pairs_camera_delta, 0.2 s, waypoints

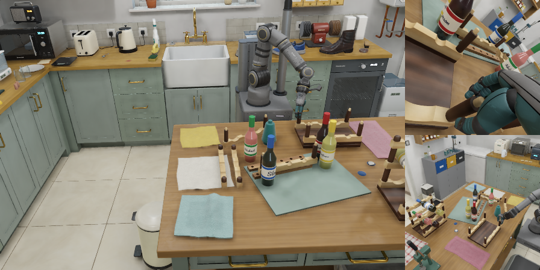R 510 -106 1734, 4 88 48, -51 43 -74, 30, tips 12 18 105, 21 61 105, 5 61 106. Base. Camera 908, -4 -86 -51

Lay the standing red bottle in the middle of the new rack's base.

position x=-1 y=-32 z=-29 rotation rx=-1.6 ry=-5.2 rz=-0.2 grip=+25 thumb thumb_x=+0 thumb_y=-15 thumb_z=+0 index index_x=-1 index_y=+14 index_z=+0 middle middle_x=+0 middle_y=+14 middle_z=+0 | base forward=+0 left=+0 turn_left=+0.0
